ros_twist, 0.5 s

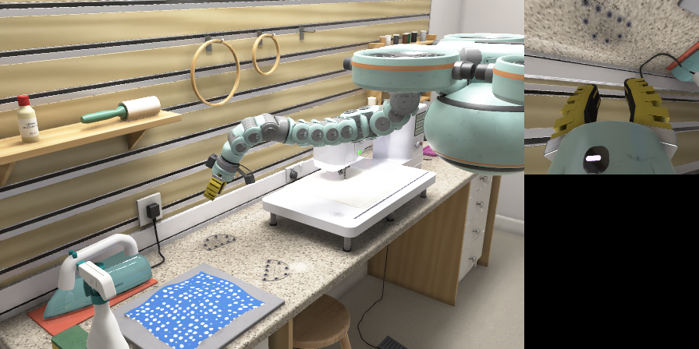R 651 406 172, 42 20 -89, -43 91 0, 37. Camera -384 1354 724, 62 -71 -34, -75 -66 -2

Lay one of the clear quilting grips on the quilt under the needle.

twist: {linear: {x: 0.000, y: -0.001, z: -0.043}, angular: {x: 0.00, y: 0.00, z: 0.00}}
gripper: {position: 0.035}
